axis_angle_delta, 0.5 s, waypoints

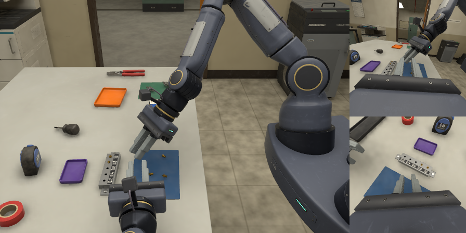R 542 -164 63, 63 22 -74, 38 -92 5, 19. L 548 -42 115, -9 -100 0, -100 9 1, 19. Camera 571 506 585, -17 -83 -53, -98 19 0

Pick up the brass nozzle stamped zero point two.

right position: -4.6 2.8 -1.5; rotation: 0.37 -0.49 -0.79 13.9
left position: 0.0 0.0 0.0
